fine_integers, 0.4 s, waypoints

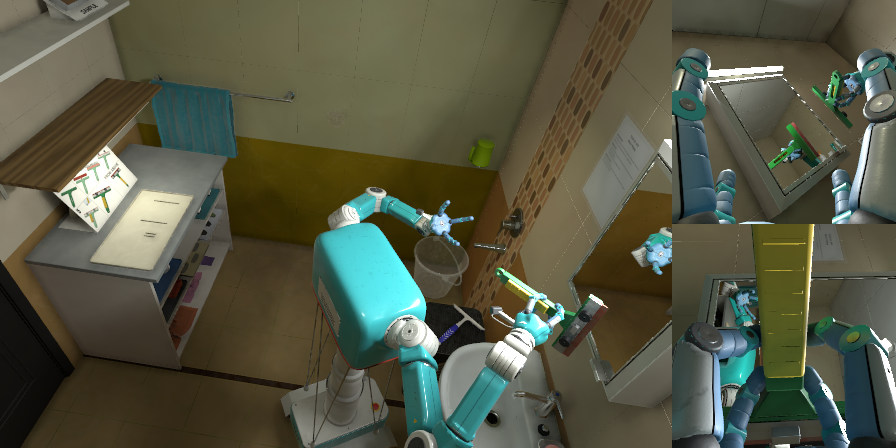R 290 -424 687, 92 39 4, 25 -67 70, 38, tips 0 -25 121, 25 0 122, 0 26 122, -25 0 121. L 336 27 565, -11 -70 70, -99 6 -9, 126, tips 0 73 123, 73 0 123, 0 -73 123, -73 0 123. Base. Camera -511 -802 1541, 32 66 -68, 92 -37 7
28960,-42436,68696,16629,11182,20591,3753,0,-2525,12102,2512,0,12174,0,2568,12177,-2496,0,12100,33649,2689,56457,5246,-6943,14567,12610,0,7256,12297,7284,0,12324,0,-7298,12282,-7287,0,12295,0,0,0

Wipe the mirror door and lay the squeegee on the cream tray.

29047,-42129,68428,16637,11298,20495,2329,0,280,10324,-1588,-700,8674,0,-831,10072,1212,-800,9778,33761,3343,56311,5442,-6905,14667,12610,0,7249,12300,7309,0,12282,0,-7291,12288,-7282,0,12300,-2,-2,10
